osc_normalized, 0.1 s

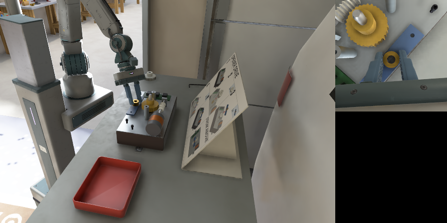R -6 -416 89, -21 -42 -88, -91 42 1, 26. Base. Camera -649 -911 573, 73 40 -55, 50 -86 5

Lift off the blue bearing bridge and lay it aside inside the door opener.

[0.000, 0.003, -0.007, 0.000, 0.000, 0.000, 1.00, 0.000, 0.000, 0.000]
